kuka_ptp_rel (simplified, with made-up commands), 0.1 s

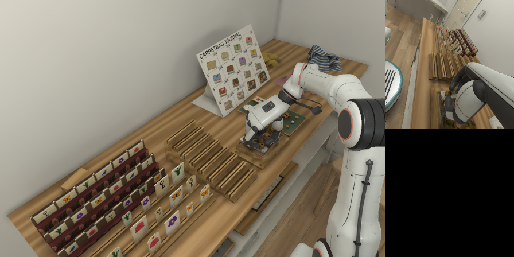R joints 50 14 99 6 98 -147, 450 -273 865, 0 0 -100, 54 84 0, 8, tips 24 46 155, 25 88 157, 9 61 105, -14 57 94, -30 55 85. Torso joints 326. Base. Camera 92 474 1634, 52 -56 -65, -75 -66 -3

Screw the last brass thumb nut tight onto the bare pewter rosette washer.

PTP_REL {A1 0.12, A2 -0.04, A3 0.02, A4 -0.08, A5 0.11, A6 -0.12}
GRIP(4.0)
SET_thumb({thumb_x -0.1, thumb_y 3.8, thumb_z 0.0})
SET_index({index_x 1.4, index_y -5.3, index_z 0.3})
